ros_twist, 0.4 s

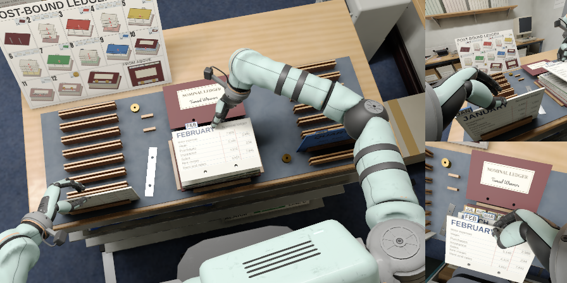R 433 -4 118, -70 57 -44, 42 -17 -89, 0, tips 17 49 94, 19 57 106, 4 56 107. L 318 340 166, 14 -61 -78, -99 -8 -11, 13, tips 13 -27 105, 17 -52 105, 4 -53 105. Base. Camera 57 90 1132, 32 -8 -95, -21 -98 1

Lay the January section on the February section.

right_twist: {linear: {x: -0.001, y: 0.000, z: -0.026}, angular: {x: 0.00, y: 0.00, z: 0.00}}
right_gripper: {position: 0.000}
right_thumb: {thumb_x: 0.000, thumb_y: 0.000, thumb_z: 0.000}
right_index: {index_x: 0.000, index_y: 0.000, index_z: 0.000}
right_middle: {middle_x: 0.000, middle_y: 0.000, middle_z: 0.000}
left_twist: {linear: {x: -0.005, y: -0.002, z: -0.061}, angular: {x: 0.00, y: 0.00, z: 0.00}}
left_gripper: {position: 0.013}
left_thumb: {thumb_x: 0.000, thumb_y: 0.000, thumb_z: 0.000}
left_index: {index_x: 0.000, index_y: 0.000, index_z: 0.000}
left_middle: {middle_x: 0.000, middle_y: 0.000, middle_z: 0.000}
cmd_vel: {linear: {x: 0.000, y: 0.000}, angular: {z: 0.000}}
